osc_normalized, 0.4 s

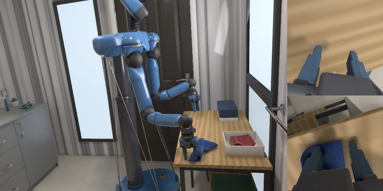R 443 -423 18, 7 0 -100, -100 4 -7, 47. L 405 221 83, 15 -23 -96, -38 -91 16, 46. Base. Camera 639 -1604 712, -34 91 -25, 94 32 -11

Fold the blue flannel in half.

[0.008, -0.001, -0.018, 0.000, 0.000, 0.000, 0.13, 0.000, 0.000, 0.000, 0.000, 0.000, 0.000, 0.03, 0.000, 0.000, 0.000]
